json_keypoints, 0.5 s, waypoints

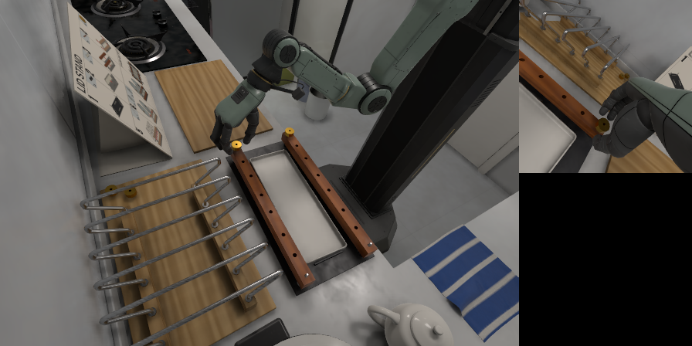R 613 -42 75, 0 1 -100, 99 13 0, 40, tips 19 27 148, 31 86 150, 8 87 150, -13 48 77. Base. Camera 834 435 620, -33 -52 -79, -89 44 9
{"arm": {"points": [613.2, -43.4, 195.2, 582.7, -46.4, 75.4, 642.6, -38.4, 75.1], "thumb": [19.5, 26.8, 148.4], "index": [30.7, 85.9, 150.1], "middle": [8.0, 86.7, 149.7], "ring": [-13.3, 48.2, 77.3]}, "base": [0.0, 0.0, 0.000]}

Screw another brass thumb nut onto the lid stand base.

{"arm": {"points": [629.9, -27.9, 199.4, 599.6, -30.9, 79.5, 659.2, -22.9, 79.4], "thumb": [19.6, 26.5, 148.4], "index": [30.7, 85.7, 150.1], "middle": [8.0, 86.2, 149.8], "ring": [-13.3, 48.4, 79.8]}}
